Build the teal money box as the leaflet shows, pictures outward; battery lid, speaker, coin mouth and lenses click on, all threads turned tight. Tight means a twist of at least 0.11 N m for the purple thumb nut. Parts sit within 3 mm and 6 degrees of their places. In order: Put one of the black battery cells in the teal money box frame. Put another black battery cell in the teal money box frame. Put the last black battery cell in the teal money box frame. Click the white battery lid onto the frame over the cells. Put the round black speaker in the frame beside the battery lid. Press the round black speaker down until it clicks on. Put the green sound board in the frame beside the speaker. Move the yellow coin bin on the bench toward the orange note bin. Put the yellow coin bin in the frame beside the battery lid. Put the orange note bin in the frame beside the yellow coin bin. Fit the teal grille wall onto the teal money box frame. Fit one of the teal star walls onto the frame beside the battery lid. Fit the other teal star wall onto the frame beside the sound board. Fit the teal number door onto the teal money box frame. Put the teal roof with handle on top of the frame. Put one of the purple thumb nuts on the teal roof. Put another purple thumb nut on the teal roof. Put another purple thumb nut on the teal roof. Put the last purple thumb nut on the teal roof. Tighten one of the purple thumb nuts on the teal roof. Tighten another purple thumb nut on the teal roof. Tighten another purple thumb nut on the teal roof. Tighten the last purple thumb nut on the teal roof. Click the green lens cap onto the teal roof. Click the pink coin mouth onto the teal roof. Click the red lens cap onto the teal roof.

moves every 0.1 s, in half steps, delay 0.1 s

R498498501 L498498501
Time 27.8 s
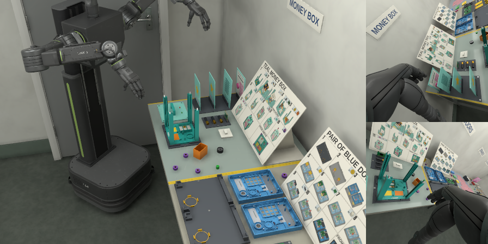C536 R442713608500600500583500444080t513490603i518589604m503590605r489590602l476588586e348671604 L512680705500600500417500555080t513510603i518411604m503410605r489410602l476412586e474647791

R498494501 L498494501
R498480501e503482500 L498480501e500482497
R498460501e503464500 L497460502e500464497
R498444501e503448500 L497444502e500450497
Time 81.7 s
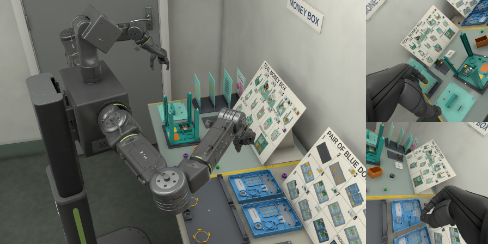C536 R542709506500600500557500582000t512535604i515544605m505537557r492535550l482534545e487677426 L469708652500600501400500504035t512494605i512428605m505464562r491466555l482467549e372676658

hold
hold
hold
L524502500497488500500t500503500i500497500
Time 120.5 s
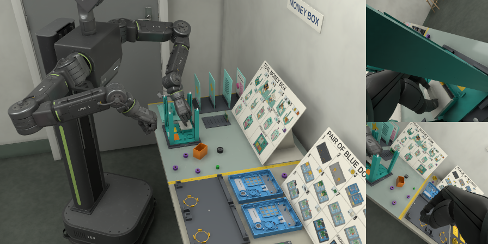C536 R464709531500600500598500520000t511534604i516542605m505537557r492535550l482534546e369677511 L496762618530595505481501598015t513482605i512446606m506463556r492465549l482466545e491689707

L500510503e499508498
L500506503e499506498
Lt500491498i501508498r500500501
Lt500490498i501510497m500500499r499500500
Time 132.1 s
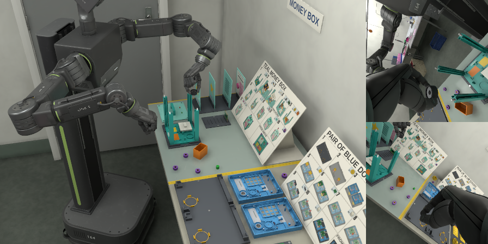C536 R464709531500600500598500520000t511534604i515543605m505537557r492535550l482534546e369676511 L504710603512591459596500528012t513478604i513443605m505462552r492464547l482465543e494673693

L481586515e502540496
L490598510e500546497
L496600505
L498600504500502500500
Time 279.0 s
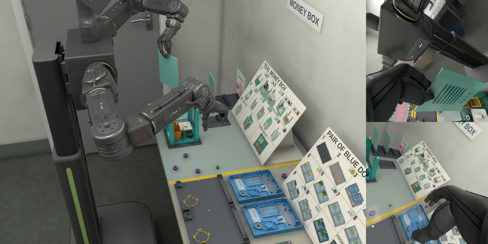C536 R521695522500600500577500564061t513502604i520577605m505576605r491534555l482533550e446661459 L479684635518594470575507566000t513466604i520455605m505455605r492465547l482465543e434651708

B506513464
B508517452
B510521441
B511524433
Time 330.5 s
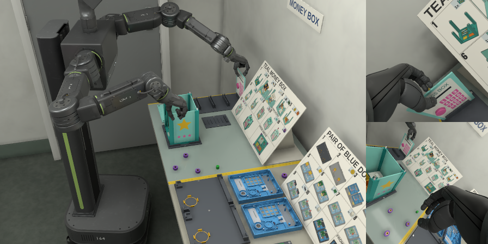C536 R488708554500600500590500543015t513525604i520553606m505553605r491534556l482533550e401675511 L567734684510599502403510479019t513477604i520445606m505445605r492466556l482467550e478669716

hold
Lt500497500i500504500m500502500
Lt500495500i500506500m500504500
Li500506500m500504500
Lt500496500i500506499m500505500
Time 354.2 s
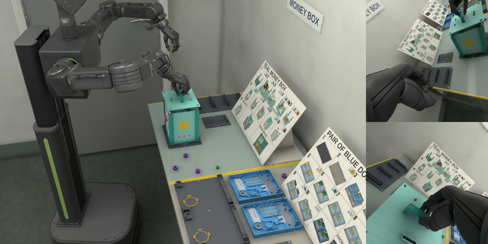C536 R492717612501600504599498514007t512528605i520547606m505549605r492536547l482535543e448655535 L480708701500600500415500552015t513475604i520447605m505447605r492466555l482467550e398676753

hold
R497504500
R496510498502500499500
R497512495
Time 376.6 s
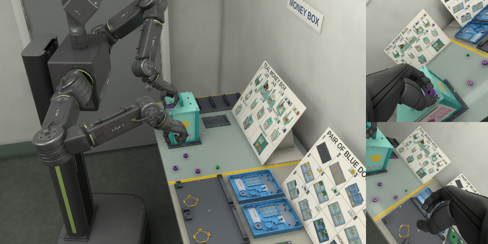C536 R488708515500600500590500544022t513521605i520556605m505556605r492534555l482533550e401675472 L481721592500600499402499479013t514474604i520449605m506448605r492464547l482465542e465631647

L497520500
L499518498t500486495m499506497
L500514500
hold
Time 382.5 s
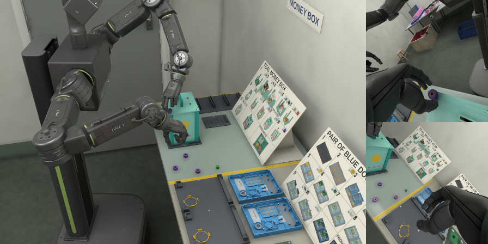C536 R487708515500600500590500544022t513521605i520556605m505556605r492534555l482533550e401676472 L481721592500600500549500587030t513482604i520440605m506439605r492466554l482468550e466632663

L518466480491480504500
L524494468487470506500
L530524462483462507500
L535544459480460507500
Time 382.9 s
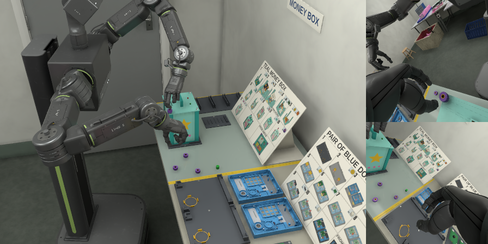C536 R487708515500600500590500544022t513521605i520556605m505556605r492534555l482533550e401676472 L484717588498600495538506592030t513482604i520440605m505439605r492466556l482468550e467634665

L533556457481458504500
L535560456482456503500
L534562454486456500500
L534564452488454501500
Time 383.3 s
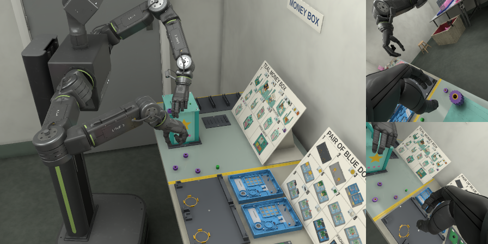C536 R488708515500600500590500544022t513521605i520556605m505556605r492534555l482533550e401676472 L490726580497599484514516598030t513482604i520440605m505439605r492466556l482468550e473645664

L536566450494454499500
L535566449497454500500
L537564448502454499500
L535564449506454498500
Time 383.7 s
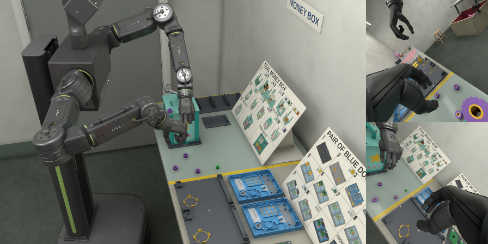C536 R488708515500600500590500544022t513521605i520556605m505556605r492534555l482533550e401676472 L496737571501598480489520597030t513482604i520440605m505439605r492466556l482468550e477653657

L535564449510454500500
L535564449511454502500
L537562448512454504500e492530391
L535562449513456505500e483530385
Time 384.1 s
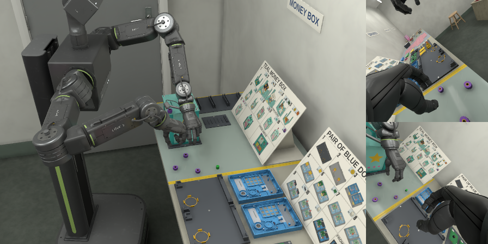C536 R488708515500600500590500544022t513521605i520556605m505556605r492534555l482533550e401676472 L503747562504599486463514592030t513482604i520440605m505439605r492466556l482468550e477658641

L533558453513458505500e474528382
L532552455513460505500e470534391
L529544458513466505500e473542412
L524538464512470506500e480550436
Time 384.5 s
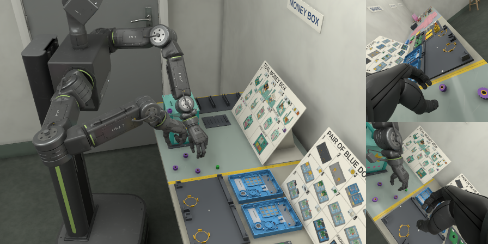C536 R488708515500600500590500544022t513521605i520556605m505556605r492534555l482533550e401675472 L509757554502600495442505581030t513482604i520440605m505439605r492466556l482468550e473663623

L514528475508480504500
hold
hold
hold
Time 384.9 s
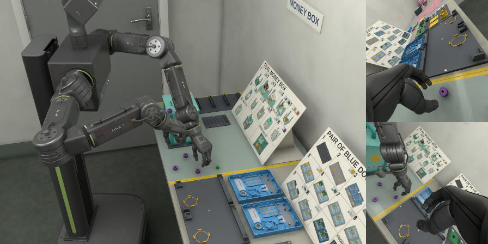C536 R488708515500600500590500544022t513521605i520556605m505556605r492534555l482533550e401676472 L512762550500600500433500575030t513482604i520440605m505439605r492466556l482468550e471668618

hold
L488510494e502518499
L481522487e503534498
L479532483e504546502
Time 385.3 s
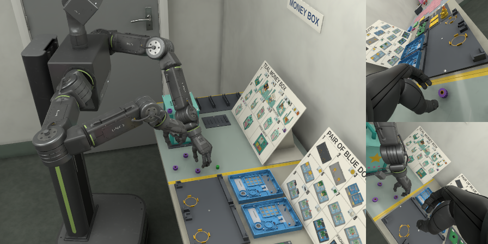C536 R488708515500600500590500544022t513521605i520556605m505556605r492534555l482533550e401676472 L510763549500600500433500575030t513482604i520440605m505439605r492466556l482468550e471670618

L484534487500498500500e506552505
L488532494e505550507
L494528499e503542508
L497520502e501528504
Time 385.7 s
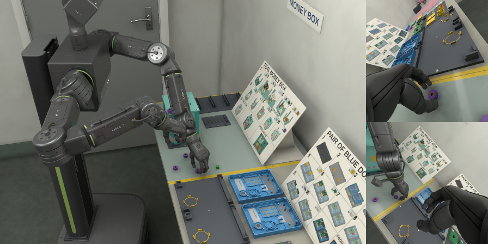C536 R488708515500600500590500544022t513521605i520556605m505556605r492534555l482533550e401676472 L509769547500600500433500574030t513482604i520440605m505439605r492466556l482468550e472678619

Le500518500
hold
hold
hold
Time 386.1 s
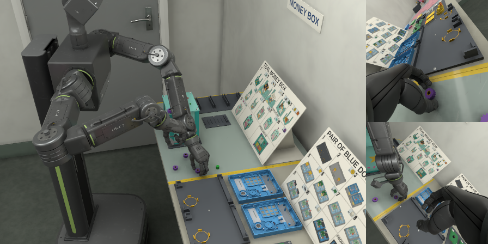C536 R487708515500600500590500544022t513521605i520556605m505556605r492534555l482533550e401675472 L509771547500600500433500574030t513482604i520440605m505439605r492466556l482468550e472679620

Lt500497500i500503500m500502500
Lt500495500i500505500m500505500
hold
Lt500496500i500505500m500505500
Lt500496500i500505500m500505500
Lt500496500i500505500m500505500
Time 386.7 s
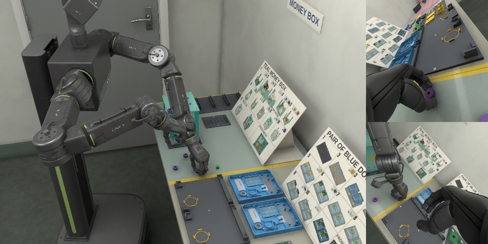C536 R487708515500600500590500544022t513521605i520556605m505556605r492534555l482533550e401675472 L509770547500600500433500574020t513478604i520445605m505444605r492466556l482468550e472679620

Lt500496500i500506500m500505500
Lt499500500i500506500m500503500
Lt500496499i500502499m500501499
Lt500490497i499504498m500503498r500500498l501499499
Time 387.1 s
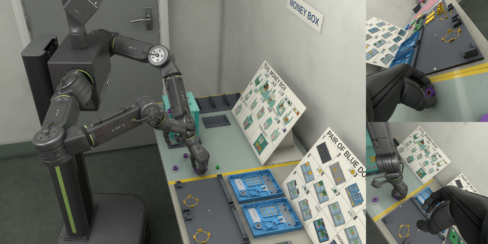C536 R488708515500600500590500544022t513521605i520556605m505556605r492534555l482533550e401675472 L509770547500600500433500574016t513477605i520449606m505448606r492466556l482468550e472679620

Lt502483495i499505497m500505497l501500498
Li499506498m499506498r500500497
Li499507498m499507498l501500498
Lr500500498l501500498
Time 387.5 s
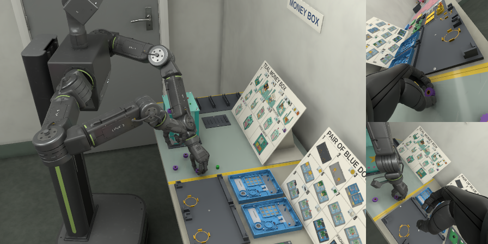C536 R488708515500600500590500544022t513521605i520556605m505556605r492534555l482533550e401675472 L509771547500600500433500574013t513474604i520449605m505448605r492466553l483467548e472679620

Lm500507497r500500498
Lr500500498l500500498
hold
Lr500500498l500500498
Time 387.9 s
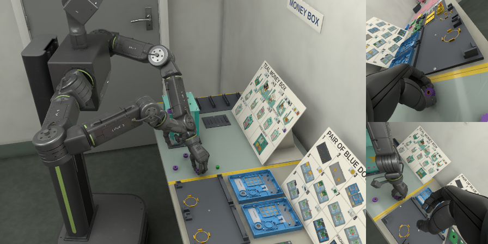C536 R488708515500600500590500544022t513521605i520556605m505556605r492534555l482533550e401675472 L509771547500600500433500574013t513475604i520449605m505449605r492466551l483467546e472679620

hold
L496490508r500500498l500499498e506500508
L496472515e514490527
L497450531e525474553
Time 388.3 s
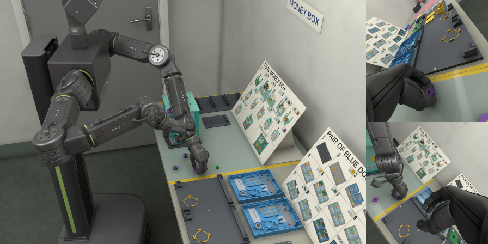C536 R488708515500600500590500544022t513521605i520556605m505556605r492534555l482533550e401675472 L509769548500600500433500574013t513475604i520449605m505449605r492466549l482467544e473679621

L498430557i498508497r499499499l500499499e534468586
L499416576e535468617
L499406589e531472635
L500400595e521478639
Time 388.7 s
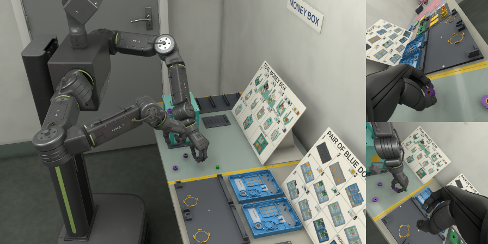C536 R488708515500600501590500544022t513521605i520556605m505556605r492534555l482533550e401676472 L509757558500600500432500574013t513475604i520449605m505449605r491466548l482466543e479673639

L500396598500502500500r500499499l500499500e510470632
L500398598
L500400598
L500400598
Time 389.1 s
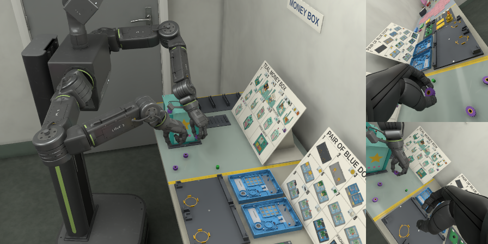C536 R488708515500600501590500544022t513521605i520556605m505556605r492534555l482533550e401676472 L509740574501600500433501574013t513475604i520449605m505449605r491465547l482465543e479667660

L498400599
L498400599
L499404596e458440590
L500426583e461454574
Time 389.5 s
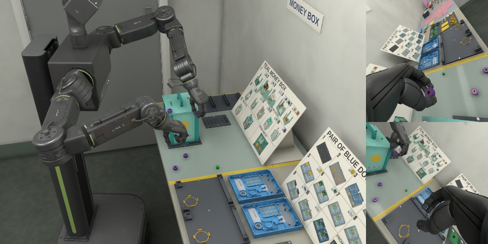C536 R488708515500600501590500544022t513521605i520556605m505556605r492534555l482533550e401676472 L510724590501600500433501574013t513475604i520449605m505449605r491465547l482465543e474656677

L497464563
L497494541t500485495m500506498r500499499
L498506521
hold
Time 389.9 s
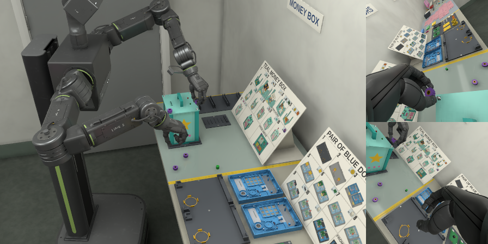C536 R488708515500600500590500544022t513521605i520556605m505556605r492534555l482533550e401676472 L510720598500600500433500574013t513474604i520449605m505448605r492464547l482465543e470654684

hold
hold
hold
L496506501
L496514501
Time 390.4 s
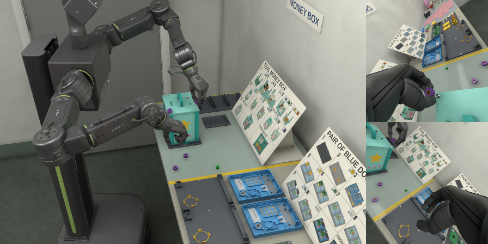C536 R487708515500600500590500544022t513521605i520556605m505556605r492534555l482533550e401676472 L510720598500600500433500574013t512474604i520449605m505448605r492464547l482465543e470654684

L494520499
L494520499499500498500
L496516498
L497512500
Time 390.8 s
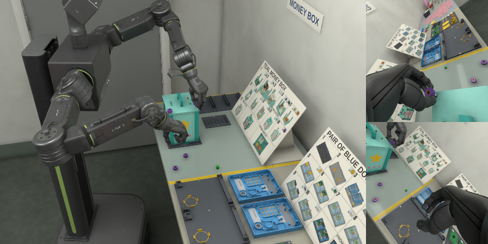C536 R488708515500600500590500544022t513521605i520556605m505556605r492534555l482533550e401676472 L509724598500600500433500574013t512474604i520449605m505448605r492464547l482465543e471656684

L498508501
L501504504
L499502506
L497500507
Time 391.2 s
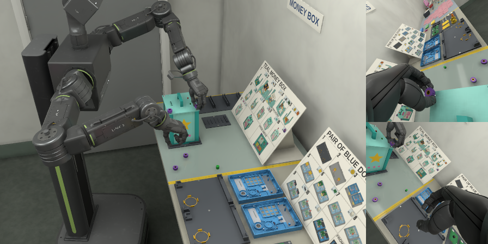C536 R488708515500600500590500544022t513521605i520556605m505556605r492534555l482533550e401676472 L509725598501600500433501574013t512474604i520449605m505448605r492464547l482465543e471656684

L493500505
hold
L494500502
L496500501t502486496m500508496
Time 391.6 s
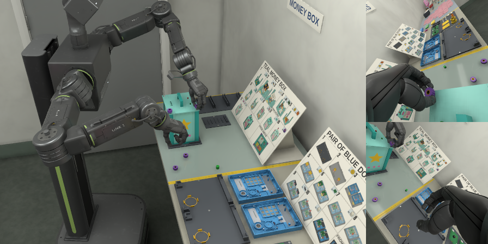C536 R488708515500600500590500544022t513521605i520556605m505556605r492534555l482533550e401676472 L509725598501600500433501574013t512474604i520449605m505448606r492464547l482465543e471657684

hold
L498502501
L498504501
L497504502
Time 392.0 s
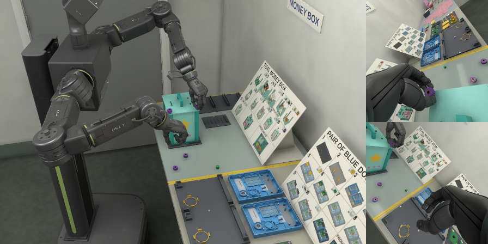C536 R488708515500600500590500544022t513521605i520556605m505556605r492534555l482533550e401676472 L509726598501600500433501574013t513474604i520449605m505448605r492464547l482465543e471657684

L497504502
hold
hold
L497500502500508500500
L495500503500522500500
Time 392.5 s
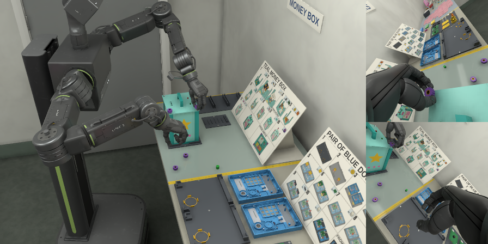C536 R488708515500600500590500544022t513521605i520556605m505556605r492534555l482533550e401676472 L509726598501600500434501575013t513474604i520449605m505448605r492464547l482465543e471657684

L495500503502552499500
L497500502502580499500
L497500502500590500500
L497500502497586500500
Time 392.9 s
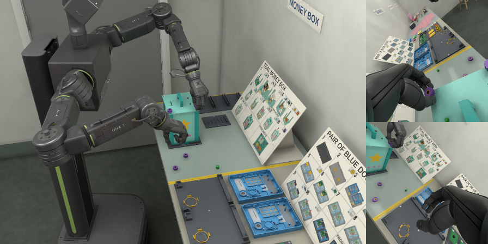C536 R488708515500600500590500544022t513521605i520556605m505556605r492534555l482533550e401676472 L509726598501600501465499594013t513474604i520449605m505448605r492464547l482465543e472661685

L497500502497580500500
L497500502498578501500e515554480
L497500502500588500500
L497500502498596501500
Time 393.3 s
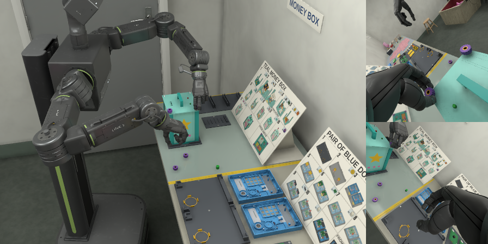C536 R488708515500600500590500544022t513521605i520556605m505556605r492534555l482533550e401676472 L509726598501600501510499599013t513474604i520449605m505448605r492464547l482465543e474671683

L497500502498582501500
L497500502498558501500
L496500501498532501500
hold
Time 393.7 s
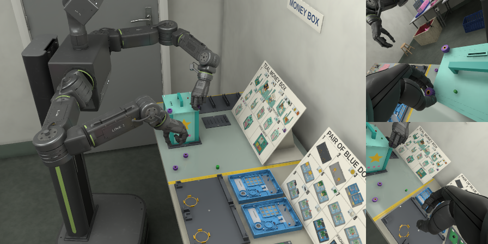C536 R488708515500600500590500544022t513521605i520556605m505556605r492534555l482533550e401676472 L509726598500600500547500588013t513474604i520449605m505449605r492464547l482465543e477676676

hold
L497500502t502485495i499507498m500506498
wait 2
Lt501492498i499504499m500503499
Lt499500500i499500500m500500499
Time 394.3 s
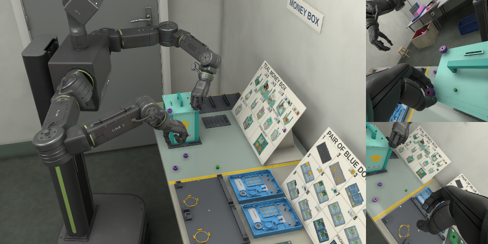C536 R487708515500600500590500544022t513521605i520556605m505556605r492534555l482533550e401676472 L509726598500600500549500587016t513477605i520448605m506448605r492464547l482465543e477676675

Lt500501500i500499500m500499500
Lt500501500i500498500m500498500
Lt500501500i500498500m500498500
Lt500502500i500497500m500497500
Lt500506500i500493500m500493500r500501503l500501503
Li500493500l500501502
Lt500503500r500502506l501502505
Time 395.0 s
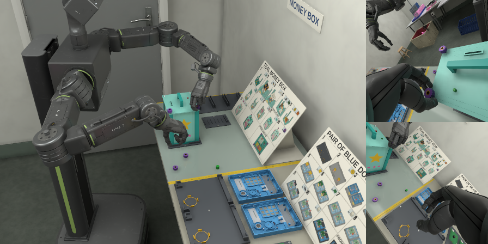C536 R488708515500600500590500544022t513521605i520556605m505556605r492534555l482533550e401676472 L509726598500600500549500587027t513481605i520442605m506441605r492465549l482465545e477676675

Lr500501503l500501503
Ll500500503
Lr500500502l500500501
L497492502l500500501
L497482502l500500501
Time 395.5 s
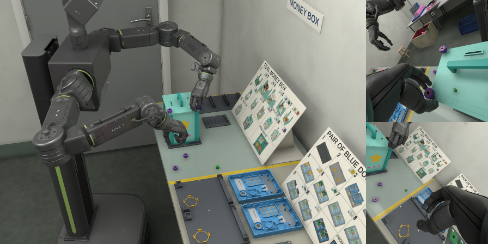C536 R488708515500600500590500544022t513521605i520556605m505556605r492534555l482533550e401676472 L509726598500600500549500587030t513482605i520440605m506440605r492466553l482466548e477676675

L497474502r500500502l500500501e500480497
L498470501e500482497
L500464503e499476498
L498452504l501500501e500476497
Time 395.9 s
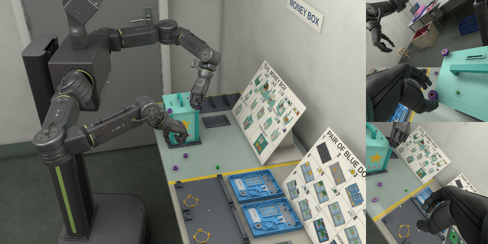C536 R488708515500600500590500544022t513521605i520556605m505556605r492534555l482533550e401676472 L509721598500600500549500587030t513482605i520440605m506440605r492466555l482466549e477673675

L498444504
L497440502
L498454501l500501500
L498472501
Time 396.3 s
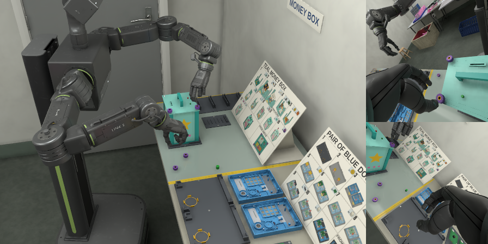C536 R487708515500600500590500544022t513521605i520556605m505556605r492534555l482533550e401675472 L509712598500600500549500587030t513482605i520440605m506440605r492466555l482467550e477669675

hold
hold
hold
B500500501
B498496510
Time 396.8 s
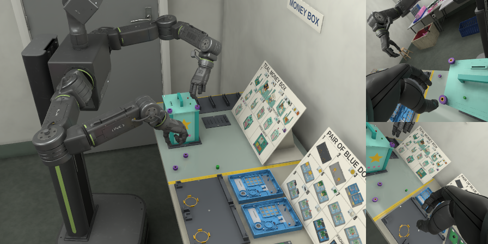C536 R488708515500600500590500544022t513521605i520556605m505556605r492534555l482533550e401675472 L509711598500600500548500587030t513482605i520440605m506440605r492466555l482467550e477669675

B494490527
B490483545
B487479556
B486478559
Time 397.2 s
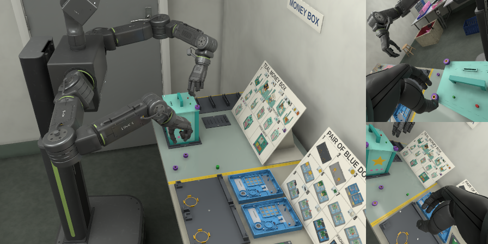C536 R493708522500600500584500554022t513521605i520556605m505556605r492534555l482533550e412676468 L505711607500600500538500593030t513482605i520440605m506440605r492466555l482467550e463669680

B488480555
B491483544
B494490528
hold
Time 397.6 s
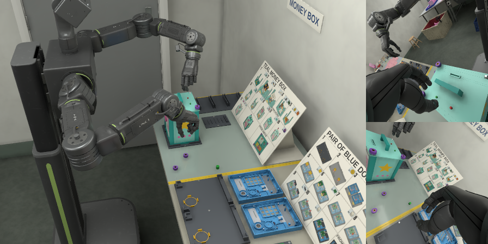C536 R499708530500600500576500565022t513521605i520556605m505556605r492534555l482533550e426675466 L498711615500600500525500597030t513482605i520440605m506440605r492466555l482467550e448669682

hold
hold
hold
hold
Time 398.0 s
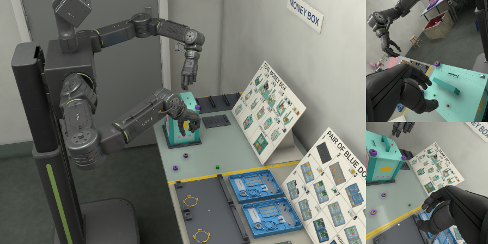C536 R499708530500600500576500565022t513521605i520556605m505556605r492534555l482533550e426675467 L498711616500600500525500597030t513482605i520440605m506440605r492466555l482467550e448669683

L496474491502496499500i500499500
L493456480506490498500
L489468456512480496500
L485498433518470497500
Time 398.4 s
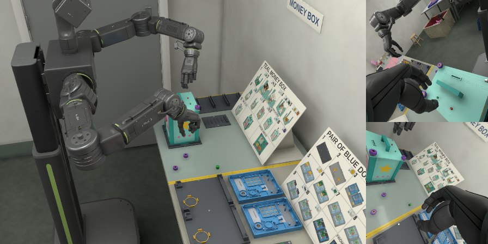C536 R499708530500600500576500565022t513521605i520556605m505556605r492534555l482533550e425675466 L498707613501600503520497598030t513482605i520439605m506440605r492466555l482467550e448665682

L482530415523462498500e521466449
L482550408523458498500e524470440
L482562405522456500500e524470430
L483568402517456500500
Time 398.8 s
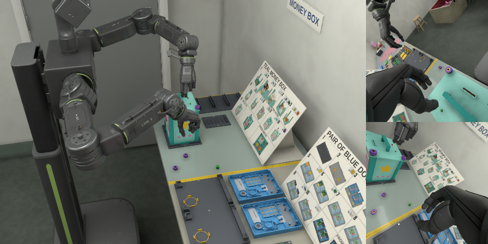C536 R499708530500600500576500565022t513521605i520556605m505556605r492534555l482533550e426675466 L496713599499599517497483599030t513482605i520439605m506440605r492466555l482467550e451660672

L482570401512454499500
L481572399504452499500
L479572397496452498500e520498413
L479572400490452497500
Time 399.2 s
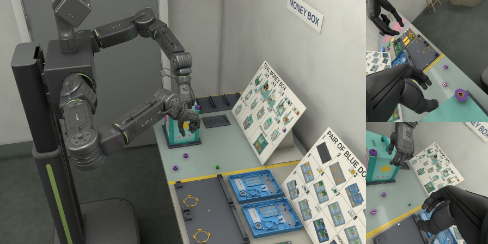C536 R499708530500600500576500565022t513521605i520556605m505556605r492534555l482533550e426675467 L493725582494598520471479593030t513482605i520439605m506440605r492466555l482467550e455658658

L480570404485454493500e513514428
L480570409480456489500e514544444
L481578413478458486500e517580454
L480592419478460486500e516614460
